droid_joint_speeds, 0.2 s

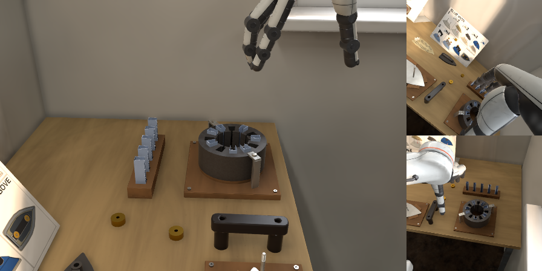R joints 61 -20 116 12 80 -92, 364 -276 306, 0 0 -100, 100 0 0, 136, tips 21 -15 175, 30 148 177, 6 149 178, -18 150 173, -40 147 146. Torso joints 418. Base. Camera 591 365 518, -8 -87 -48, -100 9 1

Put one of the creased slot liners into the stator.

[-0.03, 0.02, -0.01, -0.01, -0.02, 0.03, 0.00, 0.000, 0.000, 0.000, 0.000, 0.000, 0.000, 0.000, 0.000, 0.000, 0.000, 0.000, 0.000, 0.000, 0.000, 0.000, 0.000, 0.058, -0.008, 0.00]
